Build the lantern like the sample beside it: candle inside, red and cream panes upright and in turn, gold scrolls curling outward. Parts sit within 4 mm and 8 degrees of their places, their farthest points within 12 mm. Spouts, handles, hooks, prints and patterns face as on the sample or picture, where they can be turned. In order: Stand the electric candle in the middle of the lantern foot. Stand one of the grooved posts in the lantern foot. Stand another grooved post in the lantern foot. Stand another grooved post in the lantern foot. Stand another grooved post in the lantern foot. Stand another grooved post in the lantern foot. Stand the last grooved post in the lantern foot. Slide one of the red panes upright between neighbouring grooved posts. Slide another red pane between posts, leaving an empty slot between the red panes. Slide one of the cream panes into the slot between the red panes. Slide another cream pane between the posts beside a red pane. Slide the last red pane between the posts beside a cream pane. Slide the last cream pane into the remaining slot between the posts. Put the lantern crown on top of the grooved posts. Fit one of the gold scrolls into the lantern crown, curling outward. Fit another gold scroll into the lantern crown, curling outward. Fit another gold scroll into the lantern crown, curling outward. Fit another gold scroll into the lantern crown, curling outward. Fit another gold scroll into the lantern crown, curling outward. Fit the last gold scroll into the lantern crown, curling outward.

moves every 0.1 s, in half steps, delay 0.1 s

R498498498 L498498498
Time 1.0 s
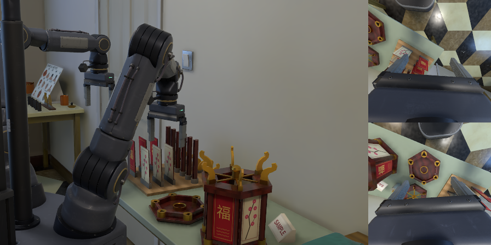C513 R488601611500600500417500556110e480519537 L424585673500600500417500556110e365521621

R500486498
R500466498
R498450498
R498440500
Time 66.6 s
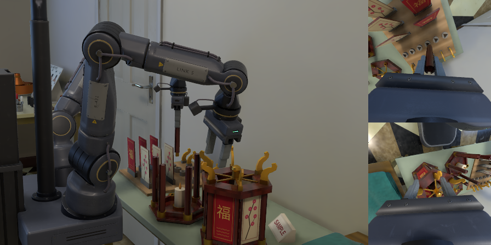C513 R523591540487596526455471584056e454518526 L497610710500600500506500600021e427531681

L522484376500508500500
L514488377500510500500
L508490376500510500500
L498492374498510500500
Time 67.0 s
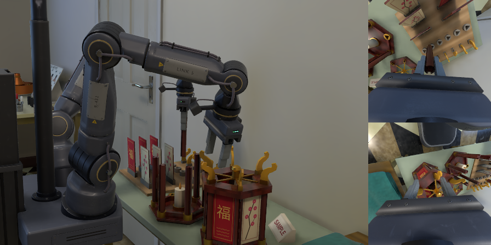C513 R523591540487596526455471584056e454518526 L503606683500600500513500599021e428527672

L490496373498510500500
L480502373500508500500
L473508374500506500500
L466516385
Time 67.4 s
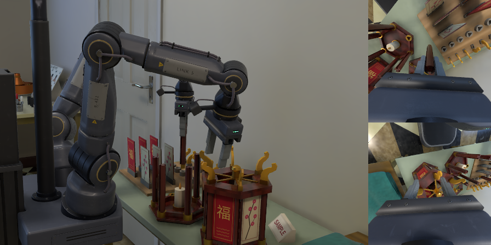C513 R523591540487596526455471584056e454518526 L501606656500600500520500598021e427523664

L464524405
L472536437
L482546463
L490542486
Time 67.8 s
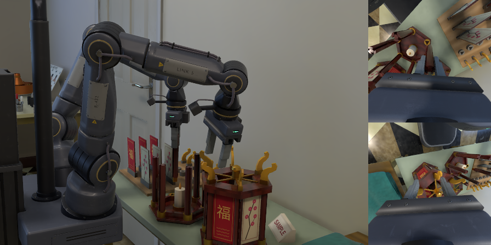C513 R523591539487596526455471584056e454518526 L495612635500600501521500598021e427521658

L494528497
L496514501
hold
hold
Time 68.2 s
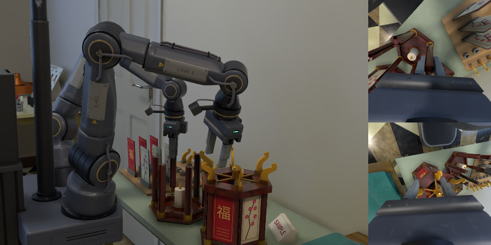C513 R523591540487596526455471584056e454518526 L494618633500600500521500598021e429522657

hold
L498504502
L497512504
L497516504
L498516502
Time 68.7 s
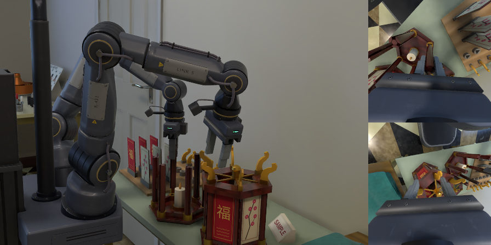C513 R523591539487596526455471584056e454518526 L494620633500600500521500598021e430523657

L498516500
L498518502
L498518502
L498514500
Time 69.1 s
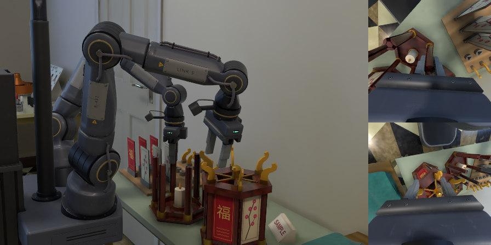C513 R523591539487596526455471584056e454518526 L494624633500600500521500598021e432524657

hold
L498502502
hold
hold
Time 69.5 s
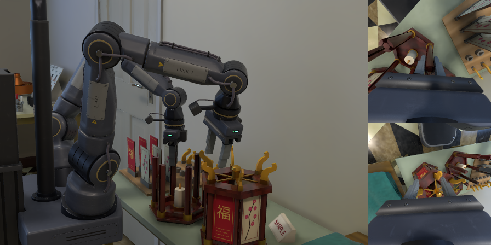C513 R523591539487596526455471584056e454518526 L494626633500600500521500598021e432524657

L498502502500500498516
hold
hold
L498502500500500500500
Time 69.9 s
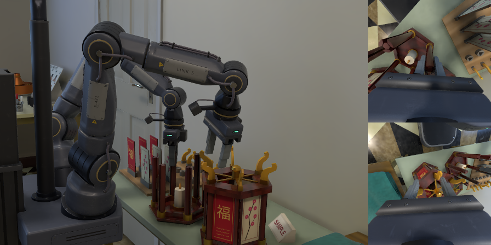C513 R523591540487596526455471584056e454518527 L494626633500600500521500598023e432524657

hold
hold
hold
L498498502
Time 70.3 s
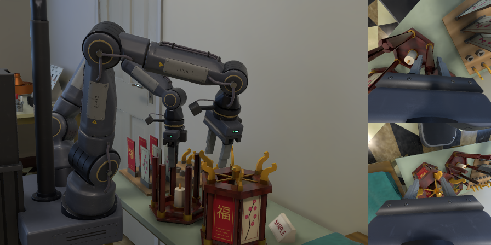C513 R523591539487596526455471584056e454518526 L494626633500600500521500598037e433524657

hold
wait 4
L498478500500500500493
L498454502
L495432503
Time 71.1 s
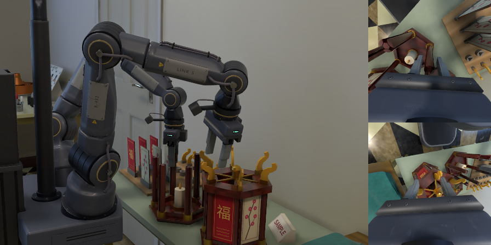C513 R523591540487596526455471584056e454518526 L494624633500600500521500598037e432524657

L490422511
L474432534500504500500
L457446564500512500500
L443464588500526500500
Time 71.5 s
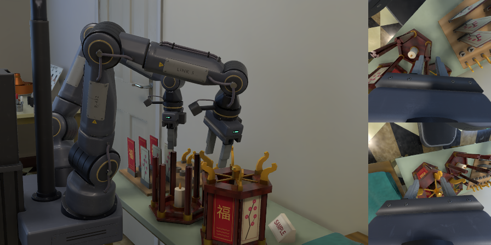C513 R523591539487596526455471584056e454518526 L491609637500600500522500598030e423520659

L436476599500538500500
L431486602500548500500
L431492604500556500500
L428496608502562500500
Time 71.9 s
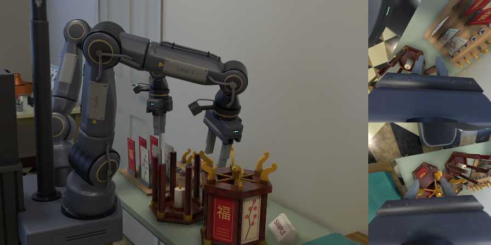C513 R523591540487596526455471584056e454518526 L479604657500600499547500588030e405518668

L430500606502560500500
L430506608500554500500
L431512602500546500500
L436520595502532500500
